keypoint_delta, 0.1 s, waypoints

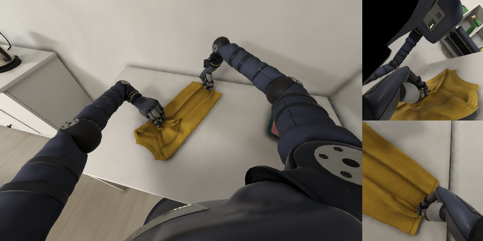R 160 507 580, 36 88 -30, -69 47 55, 0, tips 15 43 125, 22 52 126, 8 53 126, -12 48 121, -28 50 109. L -101 491 332, 52 77 -38, -62 64 46, 0, tips 16 -40 125, 22 -53 126, 4 -47 125, -13 -48 122, -28 -49 109. Base. Head -22 54. Camera 535, 0 81 58, 100 0 0

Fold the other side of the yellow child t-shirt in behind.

R501499499515491489483512514t499483499i499516499m496514498r499521501l500519500 L501501501484515508514484487t499514499i499484500m499480501r499483500l500480500 B500500501 E501500
